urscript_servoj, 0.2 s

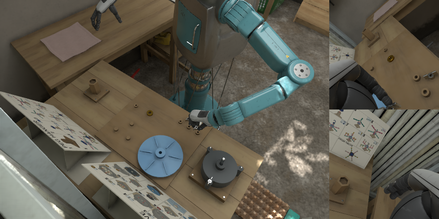R joints 123 44 -110 124 68 -72 84, 475 -159 311, 0 0 -100, 100 0 0, 96, tips 15 -12 123, 21 106 124, 4 106 125. L joints -37 69 32 106 106 -60 -63, 338 431 126, 3 -3 -100, -56 83 -4, 3, tips 15 -34 124, 17 -58 125, 6 -45 62. Torso joints 332. Camera 709 822 973, -28 -51 -81, -88 47 1
servoj([2.1527, 0.7721, -1.9221, 2.1611, 1.1925, -1.2587, 1.4715]) # right
rq_move(0) # right
set_thumb([0.015, -0.012, 0.123]) # right
set_index([0.021, 0.106, 0.124]) # right
set_middle([0.004, 0.106, 0.125]) # right
servoj([-0.6415, 1.1958, 0.5514, 1.8580, 1.8461, -1.0445, -1.0986]) # left
rq_move(248) # left
set_thumb([0.015, -0.034, 0.124]) # left
set_index([0.017, -0.058, 0.125]) # left
set_middle([0.006, -0.045, 0.062]) # left
set_torso([0.332])

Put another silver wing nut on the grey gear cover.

servoj([2.1550, 0.7717, -1.9210, 2.1608, 1.1950, -1.2605, 1.4704]) # right
servoj([-0.6474, 1.2023, 0.6349, 1.6898, 1.9260, -1.1738, -1.2441]) # left
rq_move(255) # left
set_thumb([0.017, -0.044, 0.121]) # left
set_index([0.018, -0.049, 0.122]) # left
